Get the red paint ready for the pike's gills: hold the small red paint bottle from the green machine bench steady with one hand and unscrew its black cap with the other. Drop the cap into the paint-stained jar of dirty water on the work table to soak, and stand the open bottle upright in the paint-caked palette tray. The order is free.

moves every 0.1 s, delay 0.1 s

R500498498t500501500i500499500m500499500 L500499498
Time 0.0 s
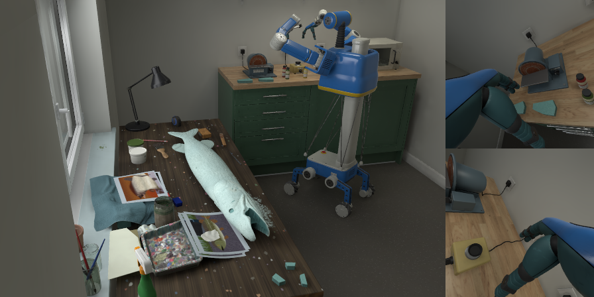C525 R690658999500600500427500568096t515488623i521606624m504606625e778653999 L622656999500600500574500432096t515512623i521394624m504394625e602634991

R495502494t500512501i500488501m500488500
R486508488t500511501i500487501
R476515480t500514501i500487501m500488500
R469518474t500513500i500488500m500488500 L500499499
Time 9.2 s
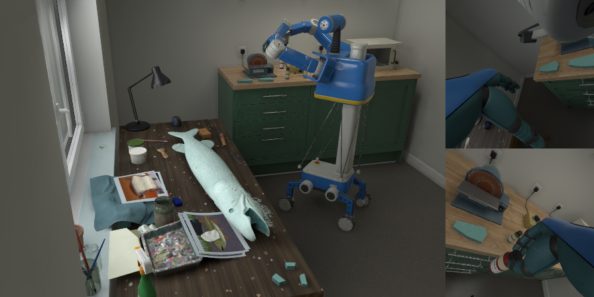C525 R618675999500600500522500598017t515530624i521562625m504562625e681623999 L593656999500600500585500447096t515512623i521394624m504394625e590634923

B477569534
B477570535
B476573536
B476574537
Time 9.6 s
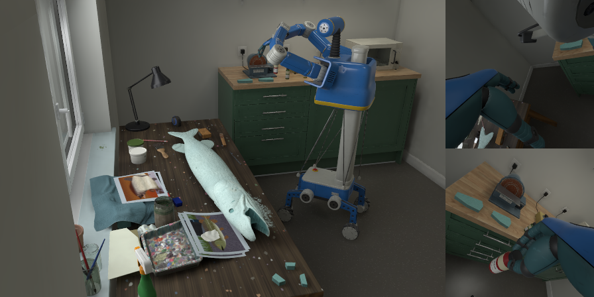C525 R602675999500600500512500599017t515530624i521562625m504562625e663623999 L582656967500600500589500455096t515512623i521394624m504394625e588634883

B476573536
B476574537
B476572535
B477570535
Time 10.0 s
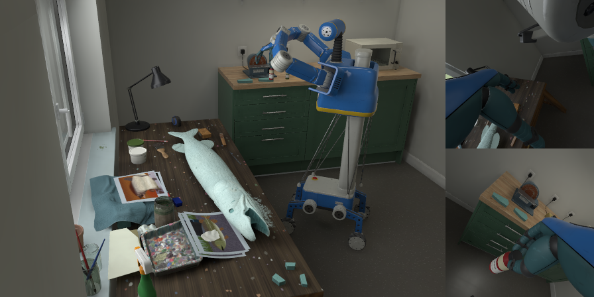C525 R590674973500600500501500600017t515530624i521562625m504562625e647623999 L575656921500600500594500465096t515512623i521394624m504394625e590634839

B478568534
B478566533
B479563531
B481559529
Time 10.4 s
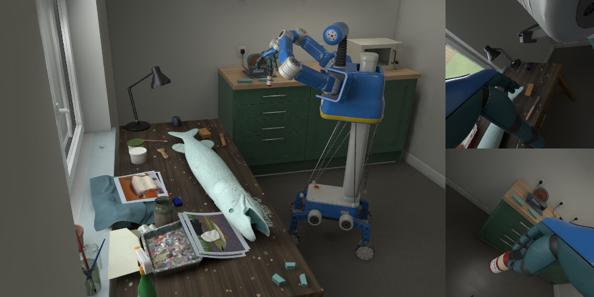C525 R583674933500600500492500600017t515530624i521562625m504562625e636623977 L574656879500600500597500474096t515512623i521394624m504394625e596634798

B482556528
B483553526
B485548524
L502498502 B487543521
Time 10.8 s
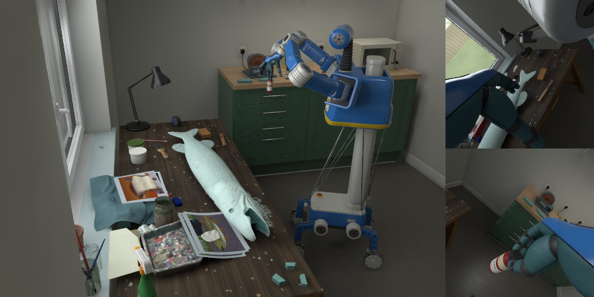C525 R580674899500600500484500599017t515530624i521562625m504562625e630623947 L575656845500600500598500482096t515512623i521394624m504394625e605634765

B488538519
B490533516
B492527514
B493522511
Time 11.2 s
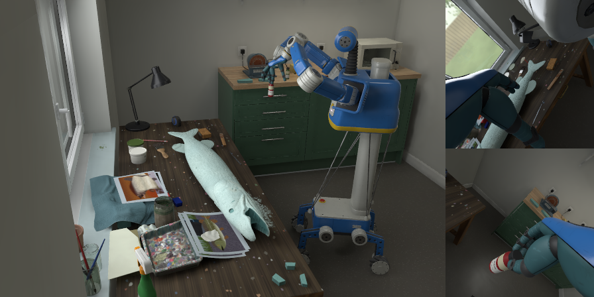C525 R580674875500600501478499598017t515530624i521562625m504562625e626623923 L578656820500600500599500488096t515512623i521394624m504394625e613634740

B495515508
B497509504
Ri500490497m500494497 B500504502
B502503502
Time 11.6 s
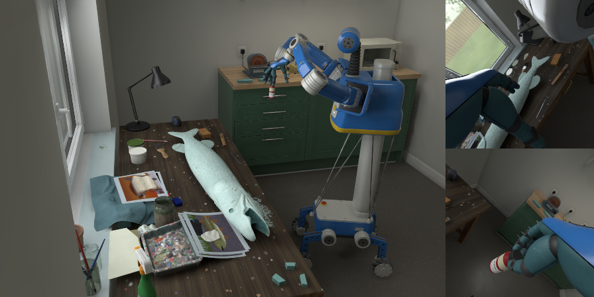C525 R581674868500600501477499597017t515530624i521562625m504562625e626623918 L579656814500600500599500489096t515512623i521394624m504394625e615634734

B506507504
B509512507
B514518510
B517522513
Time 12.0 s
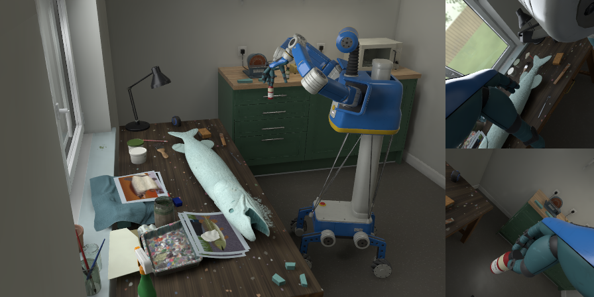C525 R577674866500600500475500597017t515530624i522562625m504562625e622623914 L577655811500600499600500491096t515512623i521394624m504394625e614634730

B521528516
B524532519
B528536522
B530539524
